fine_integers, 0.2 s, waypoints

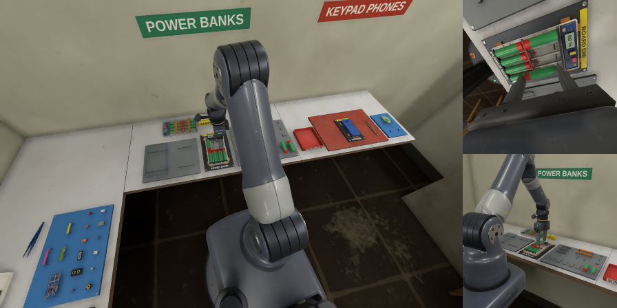R 532 19 846, -8 0 -100, 99 -11 -8, 64. Base. Camera 9 132 1525, 53 -17 -83, -31 -95 0
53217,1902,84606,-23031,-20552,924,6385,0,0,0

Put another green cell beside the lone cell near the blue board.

54756,4589,84193,-22978,-20524,976,5598,-17,-40,0
